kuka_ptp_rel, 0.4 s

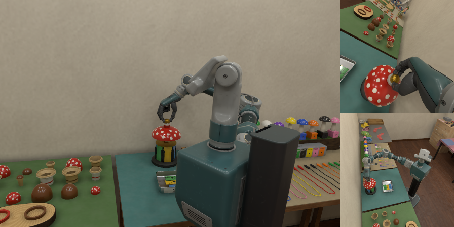R joints 115 62 -101 76 119 -73 -36, 589 -320 240, 0 -1 -100, 66 75 -1, 22, tips 14 29 124, 24 65 125, 6 66 126, -10 40 60, -21 40 54. Torso joints 593. Base. Camera -314 581 653, 67 -68 -29, -70 -71 5

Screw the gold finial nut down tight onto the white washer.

PTP_REL {A1 9.12, A2 1.15, A3 -8.97, A4 15.06, A5 -27.93, A6 2.94, A7 57.25}
GRIP(6.8)
SET_ring({ring_x 0.1, ring_y 0.9, ring_z -2.0})
SET_little({little_x -0.7, little_y 0.2, little_z -2.3})
SET_torso({t1 -1.3})
